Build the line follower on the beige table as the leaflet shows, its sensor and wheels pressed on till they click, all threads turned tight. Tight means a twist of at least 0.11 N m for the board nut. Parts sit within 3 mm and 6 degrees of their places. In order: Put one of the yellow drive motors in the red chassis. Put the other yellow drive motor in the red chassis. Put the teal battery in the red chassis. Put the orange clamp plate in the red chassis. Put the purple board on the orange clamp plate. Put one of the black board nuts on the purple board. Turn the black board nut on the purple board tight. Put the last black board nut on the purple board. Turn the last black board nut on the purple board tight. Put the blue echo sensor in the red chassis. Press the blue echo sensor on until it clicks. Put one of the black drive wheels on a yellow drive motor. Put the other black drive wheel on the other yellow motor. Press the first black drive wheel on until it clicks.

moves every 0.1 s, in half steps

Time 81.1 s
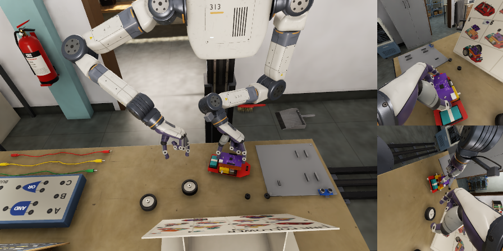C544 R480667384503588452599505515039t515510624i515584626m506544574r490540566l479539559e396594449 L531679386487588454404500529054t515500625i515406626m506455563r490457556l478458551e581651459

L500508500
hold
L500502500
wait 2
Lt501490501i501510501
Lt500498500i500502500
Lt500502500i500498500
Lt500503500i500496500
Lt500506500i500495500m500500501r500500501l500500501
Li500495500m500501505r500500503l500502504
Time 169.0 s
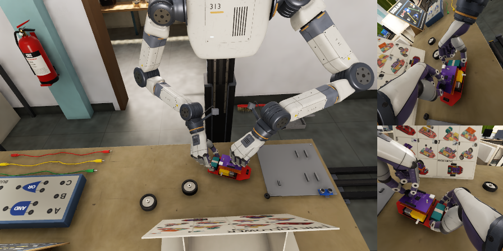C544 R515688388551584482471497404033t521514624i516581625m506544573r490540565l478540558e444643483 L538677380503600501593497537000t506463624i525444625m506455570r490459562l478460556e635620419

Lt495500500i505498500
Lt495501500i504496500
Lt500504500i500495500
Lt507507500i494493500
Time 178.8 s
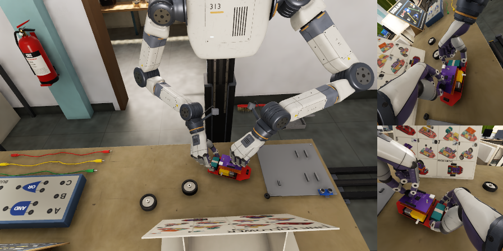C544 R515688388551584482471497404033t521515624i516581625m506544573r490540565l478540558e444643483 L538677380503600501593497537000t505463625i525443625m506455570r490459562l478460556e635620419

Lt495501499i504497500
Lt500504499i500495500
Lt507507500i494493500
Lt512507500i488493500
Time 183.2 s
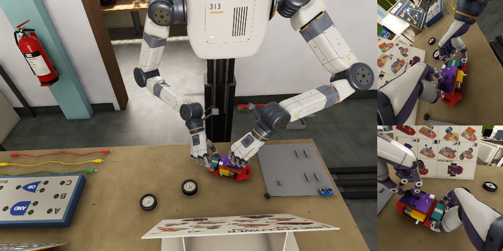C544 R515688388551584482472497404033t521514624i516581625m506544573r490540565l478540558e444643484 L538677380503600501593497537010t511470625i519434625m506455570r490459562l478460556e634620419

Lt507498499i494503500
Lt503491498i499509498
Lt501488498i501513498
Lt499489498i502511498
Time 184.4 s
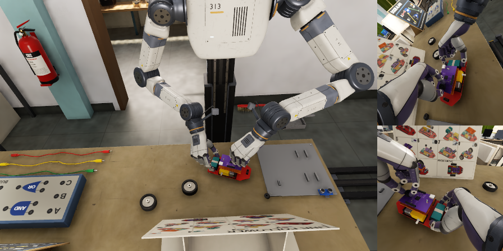C544 R515688388551584482471497404033t521514624i516581625m506544573r490540565l478540558e444643483 L538677380503600501593497537000t506464624i524443625m506455570r490459562l478460556e635620419

Lt497497500i503501500
Lt496500500i504498500
Lt495501499i504497500
Lt499503500i501495500
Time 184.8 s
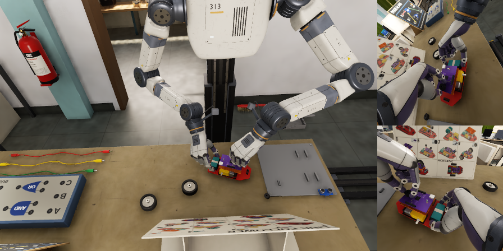C544 R515688388551584482472497404033t521514624i516581625m506544573r490540565l478540558e444643483 L538677380503600501593497537000t501463624i528441625m506455570r490459562l478460556e635620419

Lt505506500i495493500
Lt512507500i489493500
Lt514506500i488495500
Lt510501499i492500500
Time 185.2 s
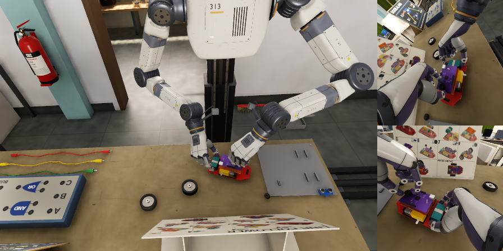C544 R515688388551584482472497404033t521514624i516581625m506544573r490540565l478540558e444643484 L538677380503600501593497537011t514470624i517434625m506455570r490459562l478460556e634620419

Lt504494499i497507499
Lt501488498i501512498
Lt500488497i501513497
Lt498490497i502511497
Lt497490497
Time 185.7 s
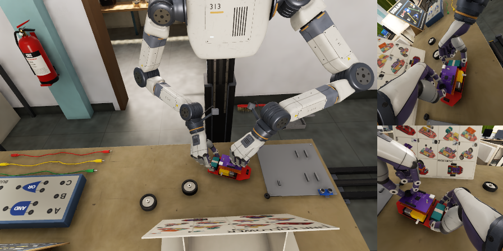C544 R515688388551584482472497404033t521514624i516581625m506544573r490540565l478540558e444643483 L538677380503600501593497537004t516466624i515439625m506455570r490459562l478460556e634620419

Li503511497
Lt497489497i504511497
Lt497488498i504511497
Lt497487498i504512497
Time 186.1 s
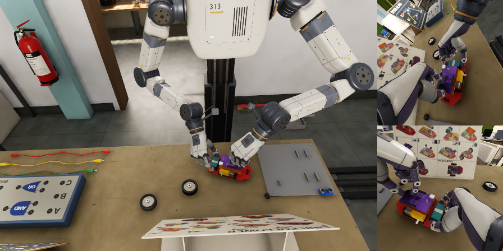C544 R515688388551584482472497404033t521514624i516581625m506544573r490540565l478540558e444643483 L538677380503600501593497537004t512466624i520440625m506455570r490459562l478460556e635620419

Lt498486498
Li501511497
Lt501487497i500511497
Lt496499499i504500500
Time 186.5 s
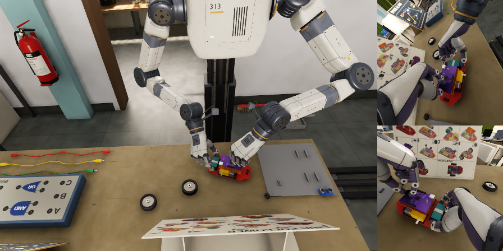C544 R515688388551584482471497404033t521515624i516581625m506544573r490540565l478540558e444643483 L538677380503600501593497537000t506463625i524443626m506455570r490459562l478460556e635620419

Lt494501499i505497500
Lt496502500i503495500
Lt502505500i498493500
Lt509507500i491493500
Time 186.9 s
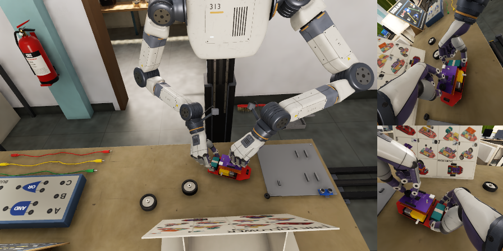C544 R515688388551584482472497404033t521514624i516581625m506544573r490540565l478540558e444643484 L538677380503600501593497537003t502465624i528439625m506455570r490459562l478460556e634620419

Lt514506500i487494500
Lt512503500i490498500
Lt507497499i495504499
Lt503490498i500510498
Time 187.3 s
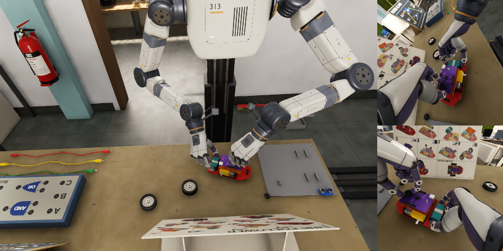C544 R515688388551584482472497404033t521514624i516581625m506544573r490540565l478540558e444643483 L538677380503600501593497537011t515470624i516434626m506455570r490459562l478460556e634620419

Lt501487497i502513497
Lt498489498i502511498
hold
Lt497490497i502510497
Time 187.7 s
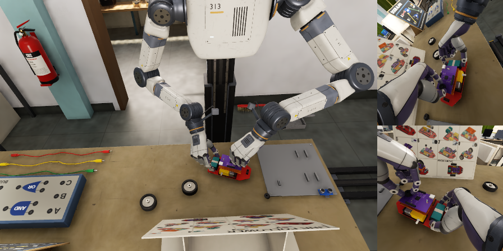C544 R515688388551584482472497404033t521514624i516581625m506544573r490540565l478540558e444643483 L538677380503600501593497537004t515466624i516439626m506455570r490459562l478460556e635620419

Lt497489497i503511497
Lt497488497i504511497
Lt497487497i504511497
Lt498487497i503511496
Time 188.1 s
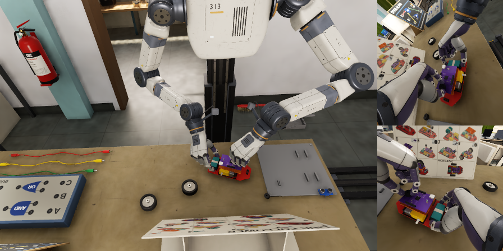C544 R515688388551584482472497404033t521514624i516581625m506544573r490540565l478540558e444643483 L538677380503600501593497537003t511466624i521440626m506455570r490459562l478460556e635620419

Lt499486498i502511497
Li500511497
Lt496497499i503501500
Lt495500499i504498500
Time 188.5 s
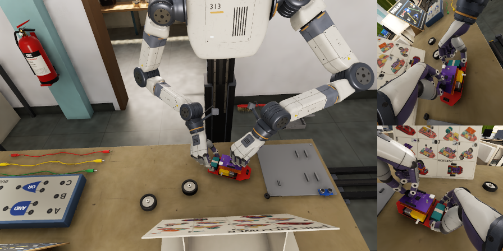C544 R515688388551584482471497404033t521515624i516581625m506544573r490540565l478540558e444643483 L538677380503600501593497537000t505463625i525444625m506455570r490459562l478460556e635620419

Lt495501499i504496500
Lt500504500i500495500
Lt506507500i493493500
Lt512507500i488494500
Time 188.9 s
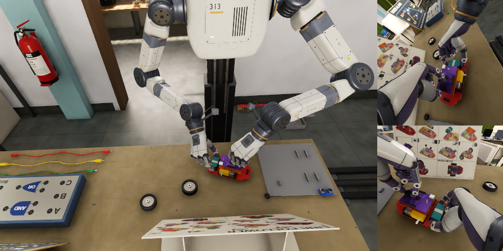C544 R515688388551584482472497404033t521514624i516581625m506544573r490540565l478540558e444643484 L538677380503600501593497537005t504466624i526438625m506455570r490459562l478460556e634620419

Lt513505500i489495500
Lt509499500i494501500
Lt504493499i498508499
Lt501488498i501513498
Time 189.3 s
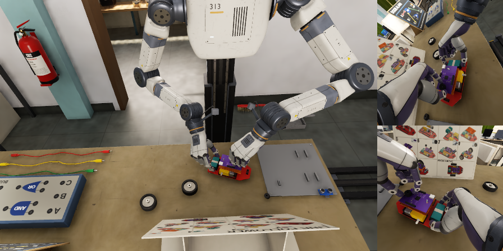C544 R515688388551584482472497404033t521514624i516581625m506544573r490540565l478540558e444643483 L538677380503600501593497537007t516468624i516436625m506455570r490459562l478460556e634620419

Lt498489497i501512497
hold
Lt497490497i502510497
Lt497489497i503510497
Lt497488497i504511497
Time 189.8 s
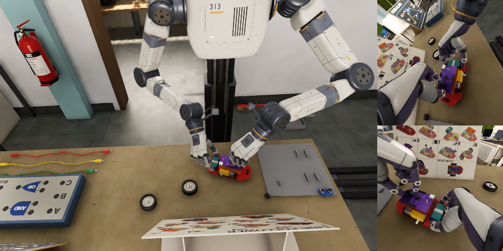C544 R515688388551584482472497404033t521514624i516581625m506544573r490540565l478540558e444643483 L538677380503600501593497537004t514466624i517439625m506455570r490459562l478460556e634620419

Lt497487497i504511497
Lt497487498i503512497
Lt498486498i502512497
Li501511497
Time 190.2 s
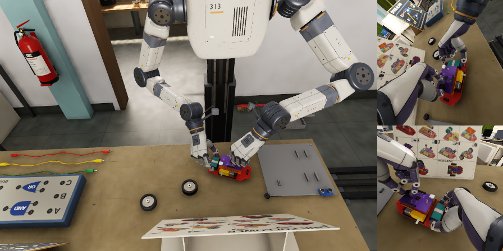C544 R515688388551584482471497404033t521515624i516581625m506544573r490540565l478540558e444643483 L538677380503600501593497537001t508465625i522442626m506455570r490459562l478460556e635620419

Lt496497499i503502500
Lt495499499i504499500
Lt495501499i505497500
Lt498502500i502496500
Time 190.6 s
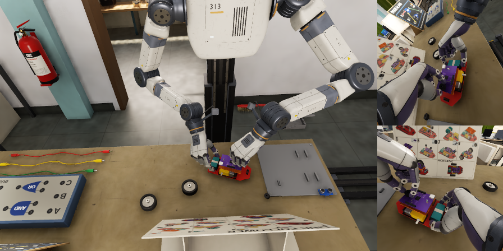C544 R515688388551584482471497404033t521514624i516581625m506544573r490540565l478540558e444643483 L538677380503600501593497537000t502463624i527442626m506455570r490459562l478460556e635620419

Lt504506500i496494500
Lt511507500i490493500
Lt514506500i488495500
Lt511502500i492499500
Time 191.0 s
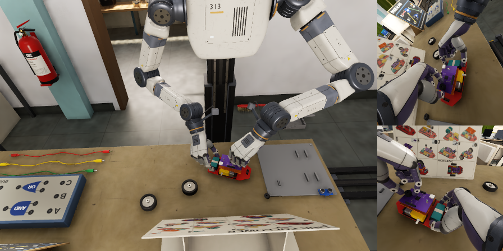C544 R515688388551584482472497404033t521514624i516581625m506544573r490540565l478540558e444643484 L538677380503600501593497537010t511470624i519434626m506455570r490459562l478460556e634620419

Lt505495499i496505499
Lt502489498i500511498
Lt500487497i501513497
Lt498490497
